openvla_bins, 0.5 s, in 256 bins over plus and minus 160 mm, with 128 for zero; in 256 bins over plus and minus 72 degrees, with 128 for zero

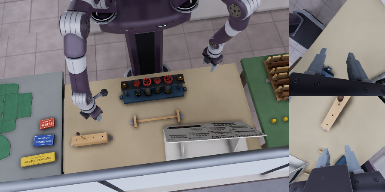R -227 91 1213, 6 39 92, -78 -55 29, 39. L 347 -164 1399, 5 40 92, 61 72 -35, 50. Base. Camera 2162, -5 -40 -91

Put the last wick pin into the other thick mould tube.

64 178 122 128 128 128 105 128 128 128 128 128 128 135 128 128 128
